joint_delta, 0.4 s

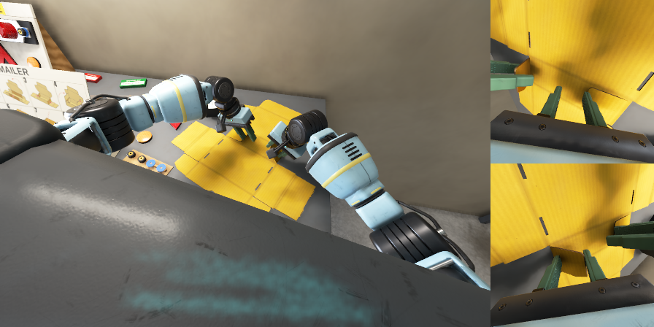R joints 61 -1 -56 66 39 -71 66, 544 78 40, 26 35 -90, 21 89 41, 42. L joints 74 33 -72 66 89 -65 13, 569 188 35, 7 -42 -90, 22 89 -40, 40. Torso joints 495. Base. Head 21 56. Camera 105 24 588, 52 20 -83, 35 -94 0

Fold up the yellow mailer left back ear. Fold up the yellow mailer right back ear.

R528531493583499362534498 L556544482574440442564501 T498 B500500500
